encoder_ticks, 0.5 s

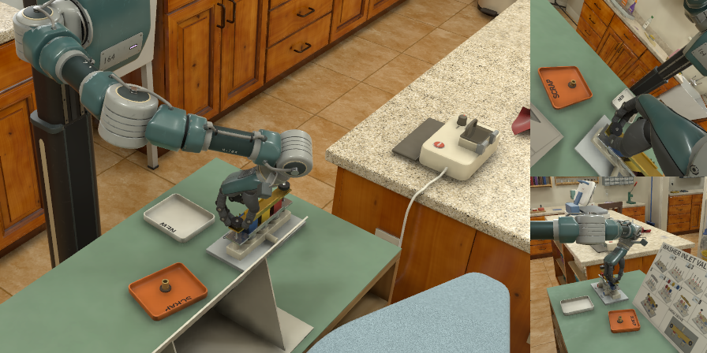R joints 88 18 -104 60 113 -109 -151, 538 -97 960, -1 0 -100, -97 -24 1, 20, tips 15 29 124, 24 63 125, 6 63 125, -10 40 65, -21 39 59. Torso joints 749. Base. Camera 1312 -1154 2045, -45 67 -59, 81 59 5
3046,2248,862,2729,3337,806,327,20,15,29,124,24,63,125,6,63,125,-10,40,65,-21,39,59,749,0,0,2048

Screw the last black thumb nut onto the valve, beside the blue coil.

3020,2395,915,2808,3489,1040,811,4,16,42,121,23,58,124,6,56,123,-10,40,59,-21,40,54,751,0,0,2048
